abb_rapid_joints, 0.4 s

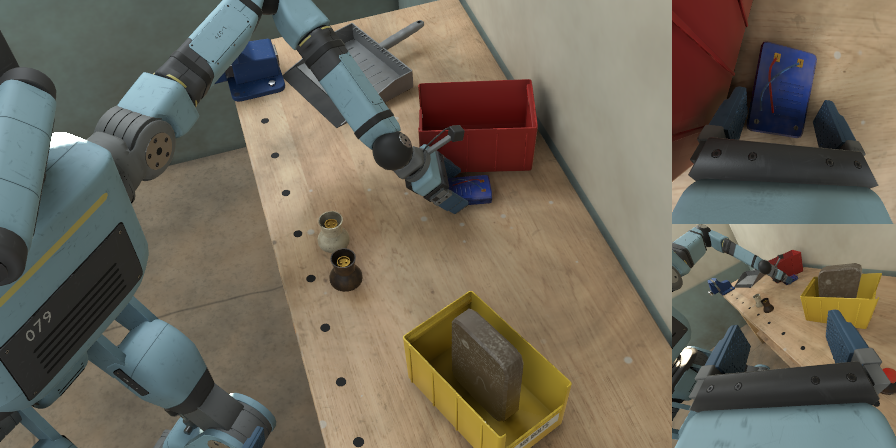R joints 44 15 -22 96 -74 75 -41, 602 -64 1144, -12 99 -7, 99 11 -10, 94. L joints 3 100 -35 113 -148 44 92, 480 666 906, 56 39 -73, 57 -82 0, 82. Torso joints 275. Camera 1020 -435 2202, -41 53 -75, 85 51 -10
T_ROB_R: MoveAbsJ [44.0,15.1,-22.1,96.5,-74.2,74.9,-40.7], vmax, fine, tool0;
T_ROB_R: g_MoveTo 94.0;
T_ROB_L: MoveAbsJ [2.7,99.8,-34.5,113.4,-147.7,44.0,92.4], vmax, fine, tool0;
T_ROB_L: g_MoveTo 81.9;
Set_torso [274.7];

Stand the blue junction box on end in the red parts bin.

T_ROB_L: MoveAbsJ [2.7,99.9,-34.6,113.3,-147.5,43.9,92.2], vmax, fine, tool0;
T_ROB_L: g_MoveTo 54.6;
